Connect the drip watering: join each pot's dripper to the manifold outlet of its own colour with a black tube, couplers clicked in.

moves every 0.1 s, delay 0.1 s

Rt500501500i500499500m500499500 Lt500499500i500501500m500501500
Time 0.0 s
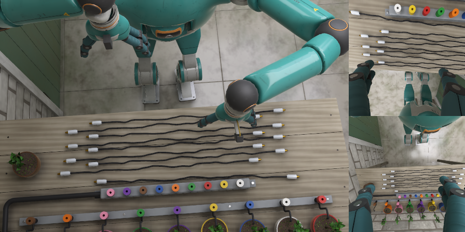C575 R468704345501600499600500509126t500425646i512574647m488574647e404683358 L539759315499600501400499492126t500575645i512426647m488426647e601712356

Rt500509500i500491500m500491500 L500499500t500491500i500509500m500509500
R500498500t500512500i500488500m500488500 Lt500488500i500512500m500512500
Rt500511500i500489500m500489500 L500499500t500489500i500511500m500511500
Rt500508499i500490499m500490499 L500499500t500492500i500511500m500511500
Rt500507500i500489500m500489500 Lt500493500i500511500m500511500
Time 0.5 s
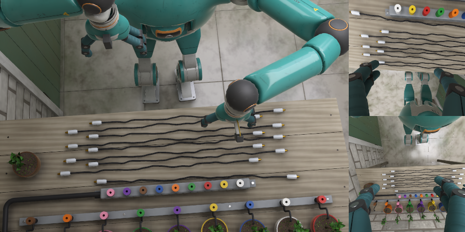C575 R468704345501600500600500509107t500437646i512561647m488561647e404683358 L539758315499600501400499491107t500563646i512439647m488439647e601712356

Rt500506500i500489500m500489500 Lt500494500i500511500m500511500
Rt500506500i500488500m500488500 Lt500494500i500511500m500511500
Rt500507500i500489500m500489500 Lt500494500i500511500m500511500
Rt500508500i500489500m500489500 Lt500493500i500511500m500511500 B501501500
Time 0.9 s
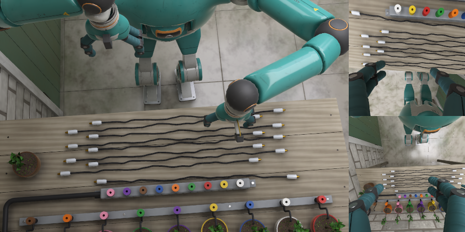C575 R468704345501600500600500509085t500445646i512547647m488547647e404683358 L539758315499600501400499492086t500555646i512452647m488452647e601712356

Rt500508500i500488500m500488500 Lt500492500i500511500m500511500 B505506499
Rt500509500i500488500m500488500 Lt500491500i500512500m500512500 B510515499
Rt500509500i500488500m500488500 Lt500491500i500512500m500512500 B515522499
Rt500509500i500488500m500488500 Lt500491500i500512500m500512500 B518526498
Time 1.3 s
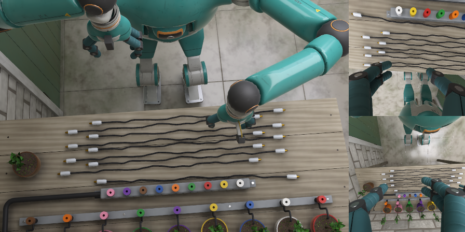C575 R472704342501600499600499508062t500455646i512534647m488534647e410683355 L543758313500600500400500492064t500546646i512465647m488465647e607712352

Rt500511500i500487500m500487500 Lt500491500i500513500m500513500 B518525498
Rt500512500i500487500m500487500 Lt500489500i500513500m500513500 B513519498
Rt500512500i500494500m500494500 Lt500488500i500506500m500506500 B507510499
Rt500513500i500495500m500495500 Lt500487499i500506499m500506499
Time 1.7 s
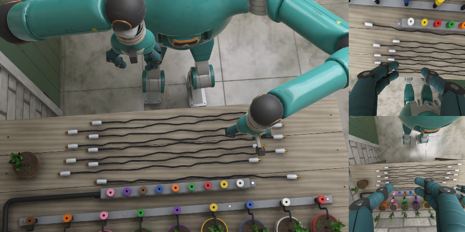C575 R483704336500600500600500508035t500468646i512520647m488520647e419683350 L554758306499600501400499492037t500534646i512480647m488480647e615712347

Rt500513500 Lt500487499
Rt500504498i500494498m500494498 Lt500496499i500504499m500504499
Rt500513494i500487495m500487495 Lt500487495i500513496m500513496
Rt500504499i500497499m500497499 Lt500495500i500501500m500501500
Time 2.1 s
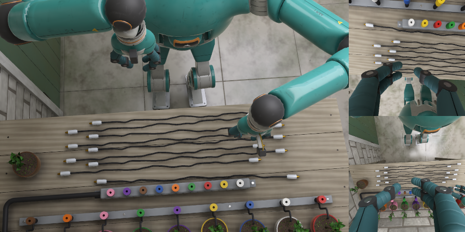C575 R482704336501600499600499508018t500480645i512515646m488515646e418683350 L553758306499600501400499492021t500522645i512484646m488484646e615712347

Rt500511497i500494498m500494498 Lt500497501i500498501m500498501
Rt500514495i500492497m500492497 Lt500503502i500496502m500496502
Rt500497502i500504502m500504502 Lt500500501i500497501m500497501
Rt500492504i500509503m500509503
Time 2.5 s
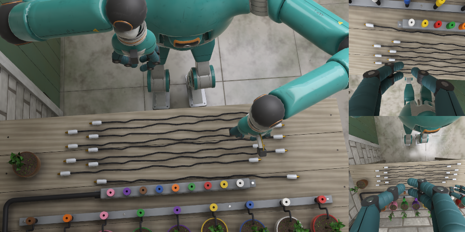C575 R482704336501600500600499508000t500491641i512507644m488507644e418683350 L553758306499600501400499492015t500518645i512485646m488485646e615712347

hold
R500498501 L500498500
R500492501e500491504 L500491500e500502498
R500484502499500500500e499483505 L500483501499500500500e499499497
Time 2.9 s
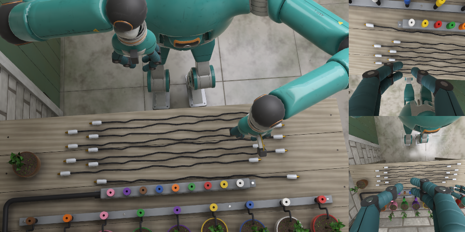C575 R482703336500600500600500508015t500483645i512516646m488516646e418681351 L553757306499600501400499492016t500517645i512484647m488484647e615712346

R500477502e500478505 L500477501e499491499
R500474502499500500500e502477504 L500473501e497486500
R500472502e502475506 L500472500499500500500e496484501
R499475501e501475507 L500474501e497481503
